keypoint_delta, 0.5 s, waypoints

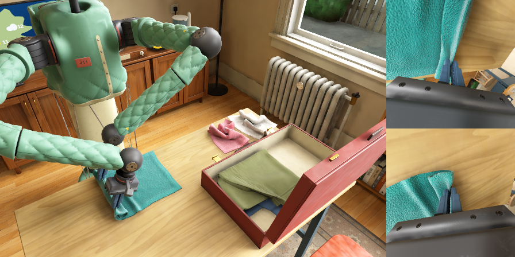R -286 896 646, -34 91 -24, -76 -42 -50, 5. L -377 898 785, -35 91 -23, -75 -42 -51, 6. Base. Camera 939, 0 63 78, 100 -1 0

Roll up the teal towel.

R537513525452472469453454469 L536512525454455468453473468 B500500500
